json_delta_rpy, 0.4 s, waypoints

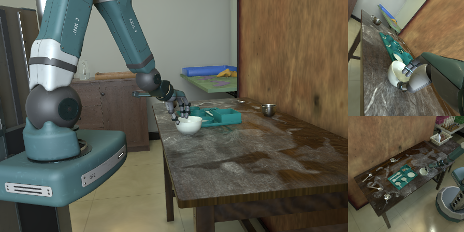R 219 461 73, 12 30 -95, 34 88 32, 27, tips 15 26 124, 21 68 126, 4 68 126. Base. Camera 499 -542 315, -28 93 -22, 96 28 -5

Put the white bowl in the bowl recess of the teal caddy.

{"arm": {"position": {"x": 0.4, "y": 1.3, "z": -23.8}, "grip": 0.13, "thumb": {"thumb_x": 0.1, "thumb_y": 6.2, "thumb_z": 0.0}, "index": {"index_x": 0.0, "index_y": -9.6, "index_z": 0.1}, "middle": {"middle_x": 0.0, "middle_y": -9.3, "middle_z": 0.0}}}
